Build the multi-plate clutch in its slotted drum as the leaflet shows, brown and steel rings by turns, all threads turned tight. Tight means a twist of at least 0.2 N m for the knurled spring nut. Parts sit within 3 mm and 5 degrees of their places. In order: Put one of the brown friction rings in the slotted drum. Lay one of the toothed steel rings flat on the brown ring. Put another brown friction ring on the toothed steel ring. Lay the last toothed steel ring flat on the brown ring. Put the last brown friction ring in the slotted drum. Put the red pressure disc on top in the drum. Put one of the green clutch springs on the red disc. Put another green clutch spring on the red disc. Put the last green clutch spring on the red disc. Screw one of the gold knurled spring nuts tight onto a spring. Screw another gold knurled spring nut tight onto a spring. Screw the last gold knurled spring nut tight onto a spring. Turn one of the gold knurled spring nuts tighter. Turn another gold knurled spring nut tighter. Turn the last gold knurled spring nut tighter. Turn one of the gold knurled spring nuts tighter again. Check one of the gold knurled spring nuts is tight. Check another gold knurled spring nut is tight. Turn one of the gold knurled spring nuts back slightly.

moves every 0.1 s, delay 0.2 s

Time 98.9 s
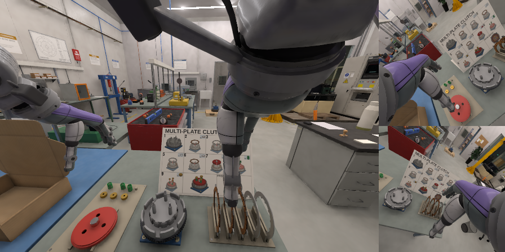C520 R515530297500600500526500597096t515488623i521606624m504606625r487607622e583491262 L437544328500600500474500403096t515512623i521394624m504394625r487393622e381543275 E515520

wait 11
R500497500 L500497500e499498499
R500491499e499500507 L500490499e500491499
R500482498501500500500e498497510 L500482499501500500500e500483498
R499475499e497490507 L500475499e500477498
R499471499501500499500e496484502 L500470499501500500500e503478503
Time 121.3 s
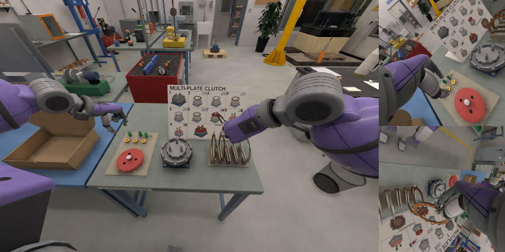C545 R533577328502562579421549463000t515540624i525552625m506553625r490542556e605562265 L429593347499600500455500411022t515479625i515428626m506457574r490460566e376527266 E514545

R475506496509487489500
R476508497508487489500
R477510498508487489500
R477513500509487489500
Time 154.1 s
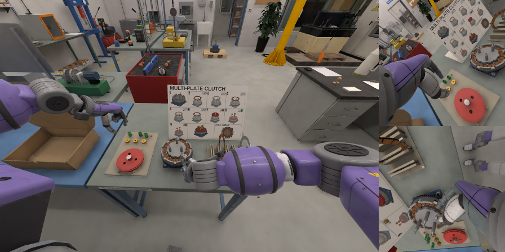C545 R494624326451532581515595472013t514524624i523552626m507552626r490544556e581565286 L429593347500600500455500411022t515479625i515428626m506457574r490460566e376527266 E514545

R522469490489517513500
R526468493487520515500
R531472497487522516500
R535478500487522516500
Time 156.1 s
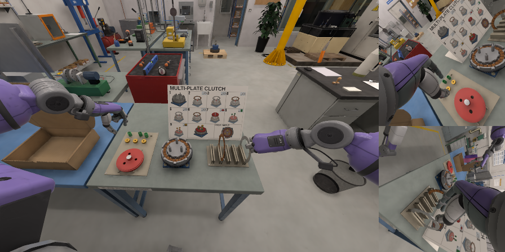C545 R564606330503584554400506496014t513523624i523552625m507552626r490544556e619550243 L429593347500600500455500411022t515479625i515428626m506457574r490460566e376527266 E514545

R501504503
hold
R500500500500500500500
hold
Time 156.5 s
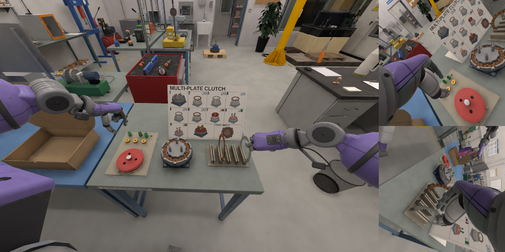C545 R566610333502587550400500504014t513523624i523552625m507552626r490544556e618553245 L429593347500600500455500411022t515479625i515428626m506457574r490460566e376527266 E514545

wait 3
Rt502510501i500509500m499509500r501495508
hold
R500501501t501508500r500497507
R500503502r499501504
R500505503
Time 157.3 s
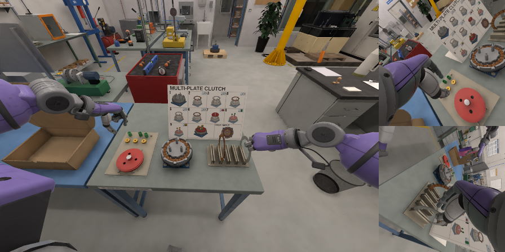C545 R566610333502587550400500504014t515530625i523558625m507559625r491539562e618553245 L429593347500600500455500411022t515479625i515428626m506457574r490460566e376527266 E514545

R500507504
R500509505
R501510505
R501509505
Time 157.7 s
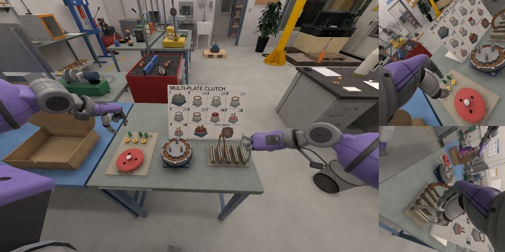C545 R566612334502587550400500504013t515533624i523561625m506561626r490540566e617554246 L429593347500600500455500411022t515479625i515428626m506457574r490460566e376527266 E514545

R501506504
R500503502
hold
hold
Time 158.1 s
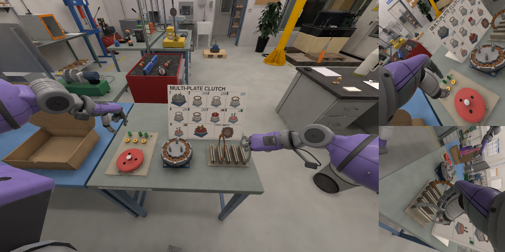C545 R566616336502587550400500504013t515533624i523561625m506561626r490540566e616556248 L429593347499600500455500411022t515479625i515428626m506457574r490460566e376527266 E514545

Rt500503500i500497500m500496500
Rt500505500i500495500m500494500
Rt500505500i500495500m500494500
Rt500505500i500494500m500494500
Rt500504500i500494500m500495500
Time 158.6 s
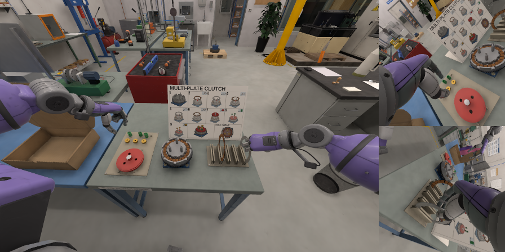C545 R566616336502587550400500504008t515535624i523558626m506558626r490540566e616556248 L429593347500600500455500411022t515479625i515428626m506457574r490460566e376527266 E514545

Rm500498499
Rt501512495i499495497m499494496r500500499
Rt503524489i497490494m499489493r500500497
Rt504532483i496486492m498485491
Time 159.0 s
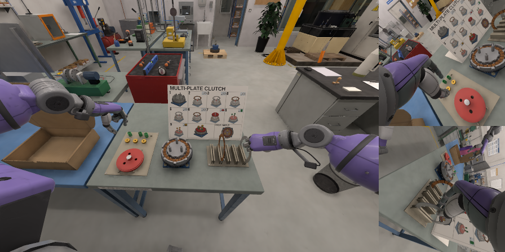C545 R566616336502587550400500504000t515538625i524553626m507553626r490540566e616556248 L429593347500600500455500411022t515479625i515428626m506457574r490460566e376527266 E514545

R500496500t504530485r500500497
R500490500r500500497e502493500
R500481500e504489499
R500473500r500501497e504487498
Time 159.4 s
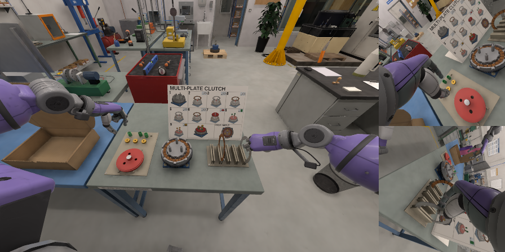C545 R566616336502587550400500504000t515541624i522552625m509552625r490540563e616556248 L429593347500600500455500411022t515479625i515428626m506457574r490460566e376527266 E514545

R500466499501499499500e504486497
R500460498502497498500i499486494r500501497e505484496
R499461495503495496500
R499462493505492494500
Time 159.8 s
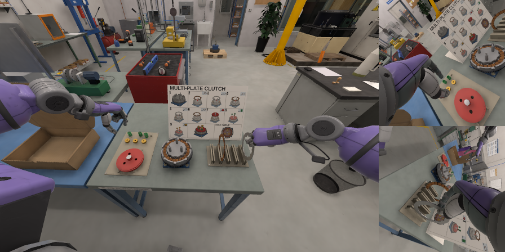C545 R566605336502586550400501503000t516541624i522552624m509552625r490541559e618551248 L429593347500600500455500411022t515479625i515428626m506457574r490460566e376527266 E514545

R499462492507490492500i495489496m496484491r500501498
R499463490508488490500
R496466490509487489500
R492472490509487489500i495488494m499485491r500501499
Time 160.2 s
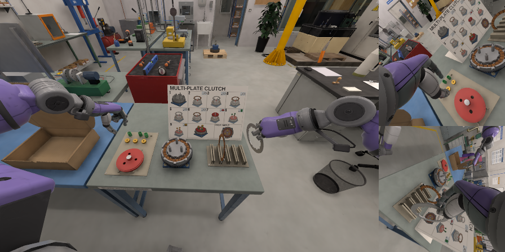C545 R566589334504583556401509493000t516540624i526551625m508553625r490542557e620545245 L429593347500600500455500411022t515479625i515428626m506457574r490460566e376526266 E514545

R486481492509487490500
R480488493509487490500
R473497494508487489500i498485493e497496512
R468502495509487489500
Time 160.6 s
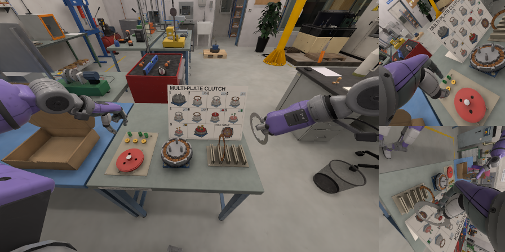C545 R563577330504574568406526478000t515541624i522553625m505552625r490543555e621541244 L429593347500600500455500411022t515479625i515428626m506457574r490460566e376527266 E514545

R467505496509488489500
R466506495509487489500
R467505495509487490500
R466505495509486490500
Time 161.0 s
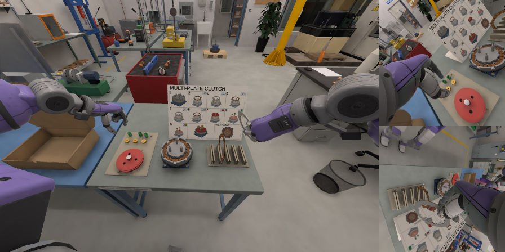C545 R551577328502564577417544466000t515541624i522553625m505552625r490543555e619540250 L429593347499600500455500411022t515479625i515428626m506457574r490460566e376526266 E514545

R466506495509487489500
R466506496509487489500
R467507497509487489500t503529486
R467510498509487489500
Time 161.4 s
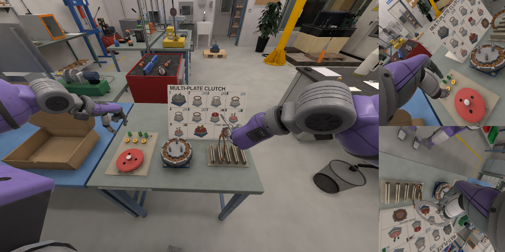C545 R537579327496554584432561458000t515541624i522553625m505552625r490543555e614542260 L429593347499600500455500411022t515479625i515428626m506457574r490460566e376526266 E514545

R468513500509487489500e479504527
R467516502509487489500
R468516504509487490500t502529485
R468518504509487490500
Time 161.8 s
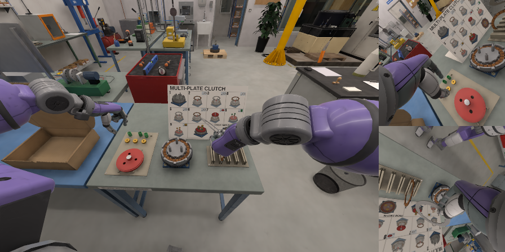C545 R523583327488544589451575456000t515541624i522553625m505552625r490543555e606544272 L429593347499600500455500411022t515479625i515428626m506457574r490460566e376527266 E514545

R468518504509487489500
R467518504509487489500
R469518505509487489500
R471518505509487490500
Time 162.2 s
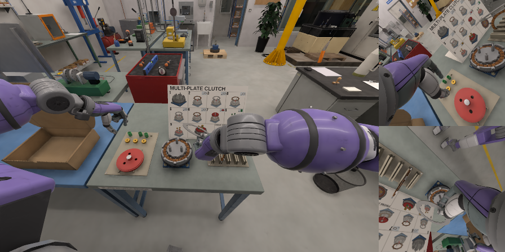C545 R509590329477535591472587459000t515541624i522553625m505552625r490543555e595548282 L429593347499600500455499411022t515479625i515428626m506457574r490460566e376527266 E514545

R475520504509487489500
R479519503509487489500
R485518503508488490500
R489515503507490492500
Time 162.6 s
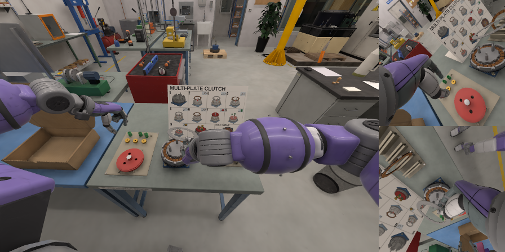C545 R497597331466528589493594467000t515541624i522553625m505552625r490543555e583551290 L429593347499600500455500411022t515479625i515428626m506457574r490460566e376527266 E514545

R493512502505493494500t501528485m500486492
R496507501503495496500
hold
hold
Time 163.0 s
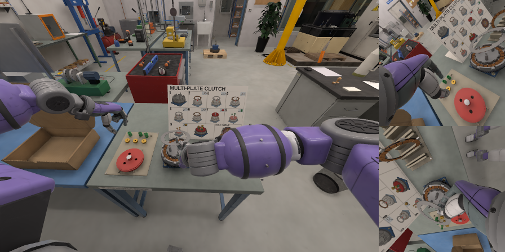C545 R491604332456525586509597477000t515541624i522553625m505552625r490543555e578553292 L429593347499600500455500411022t515479625i515428626m506457574r490460566e376527266 E514545

hold
hold
R500500500
hold
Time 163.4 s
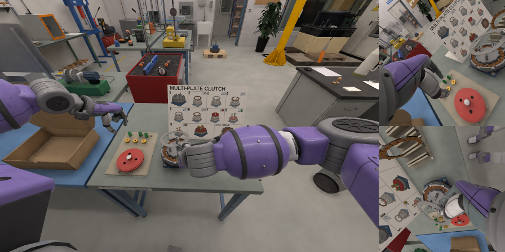C545 R490604332455525586511597478000t514541623i522553625m504551625r490543555e577553292 L429593347500600500455500411022t515479625i515428626m506457574r490460566e376527266 E514545

hold
R500503500501500500500
R500506501501500499500
R500512501501499497500
R500517501502499495500t501528486
R500521500502499495500
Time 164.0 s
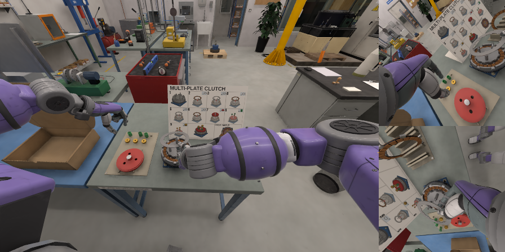C545 R490606332455524586512597479000t514541623i522553625m504551625r490543555e577554292 L429593347499600500455500411022t515479625i515428626m506457574r490460566e376527266 E514545

R500522500502499495500
R501521500502499496500
R500518500
R500514500500500499500
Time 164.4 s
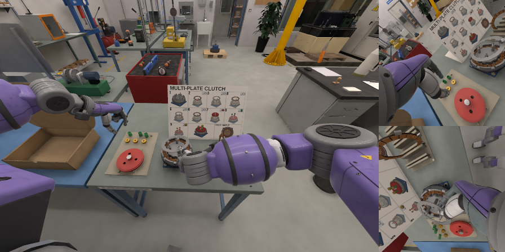C545 R491615333455525586520596482000t514541623i521553625m504551625r490543555e574557293 L429593347499600500455500411022t515479625i515428626m506457574r490460566e376527266 E514545

R500511499
R500508499
R500505500t500528486
hold
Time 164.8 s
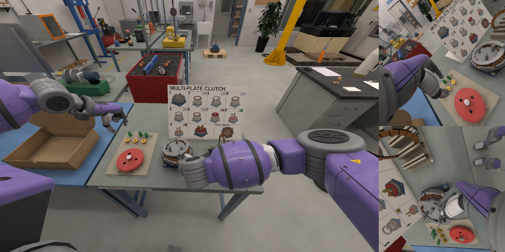C545 R491621332456526586521596482000t514541623i521553625m504551625r490543555e572560292 L429593347500600500455500411022t515479625i515428626m506457574r490460566e376527266 E514545

hold
R500500500
hold
Rt499509496i500499500m501496498
Rt500488500i500499500m500499500
Rt501490499i500499500m500499500
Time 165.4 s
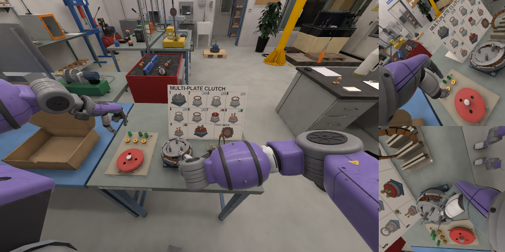C545 R491622333456526586521596482000t513541623i521553625m504551625r490543555e572561292 L429593347500600500455500411022t515479625i515428626m506457574r490460566e376527266 E514545

Rt502490498
Rt499486499
Rt498492501
hold
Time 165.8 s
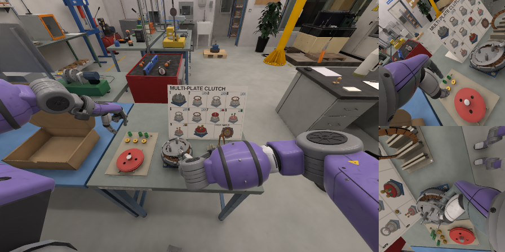C545 R491621333455526586521596482006t514531622i522553626m504551625r490543555e572561292 L429593347500600500455500411022t515479625i515428626m506457574r490460566e376527266 E514545

Rt498501501
hold
hold
R501501499t500501500
